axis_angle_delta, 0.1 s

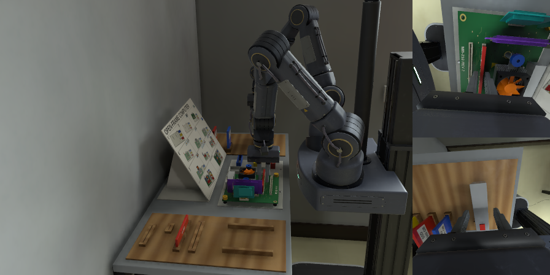R 334 -405 117, 0 0 -100, -100 -2 0, 56. L 301 53 42, 0 0 -100, 100 -2 0, 15. Base. Camera 257 1326 679, 18 -92 -35, -98 -17 -5

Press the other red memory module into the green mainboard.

right position: 0.0 0.0 0.0
left position: 0.0 0.1 1.2; rotation: -0.95 0.18 0.25 0.1
base: 0.0 0.0 0.0
